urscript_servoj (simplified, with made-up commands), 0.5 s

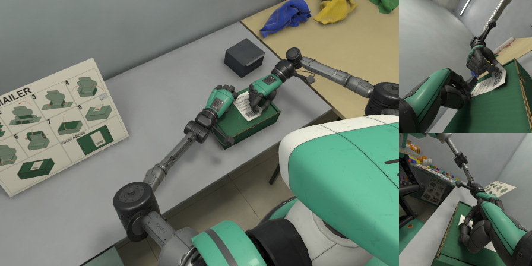R joints 67 49 -75 64 140 -82 -87, 479 -196 877, -25 39 -89, 0 91 40, 0, tips 20 36 106, 19 54 108, 7 45 63, -10 43 56, -22 41 51. L joints 67 22 -91 77 61 11 2, 560 -141 887, 39 -62 -68, -31 61 -73, 3, tips 15 -40 123, 21 -58 126, 4 -58 125, -12 -58 122, -28 -61 109. Torso joints 267. Base. Camera 14 300 1777, 45 -26 -85, -47 -88 2
right: servoj([1.1694, 0.8503, -1.3067, 1.1252, 2.4356, -1.4281, -1.5130])
right: rq_move(255)
right: set_thumb([0.020, 0.036, 0.106])
right: set_index([0.019, 0.054, 0.108])
right: set_middle([0.007, 0.045, 0.063])
right: set_ring([-0.010, 0.043, 0.056])
right: set_little([-0.022, 0.041, 0.051])
left: servoj([1.1692, 0.3836, -1.5915, 1.3519, 1.0615, 0.1883, 0.0375])
left: rq_move(247)
left: set_thumb([0.015, -0.040, 0.123])
left: set_index([0.021, -0.058, 0.126])
left: set_middle([0.004, -0.058, 0.125])
left: set_ring([-0.012, -0.058, 0.122])
left: set_little([-0.028, -0.061, 0.109])
set_torso([0.267])
set_base([0.000, 0.000, 0.0000])

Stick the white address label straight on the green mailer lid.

right: servoj([1.1702, 0.8450, -1.3064, 1.1123, 2.4367, -1.4351, -1.5172])
right: rq_move(214)
right: set_thumb([0.016, 0.023, 0.107])
right: set_index([0.018, 0.063, 0.108])
right: set_middle([0.007, 0.044, 0.074])
right: set_ring([-0.010, 0.041, 0.061])
right: set_little([-0.021, 0.039, 0.056])
left: servoj([1.1660, 0.3652, -1.6064, 1.3304, 1.0595, 0.1930, 0.0450])
left: rq_move(190)
left: set_thumb([0.024, -0.019, 0.127])
left: set_ring([-0.013, -0.058, 0.122])
set_base([0.000, 0.000, -0.0003])
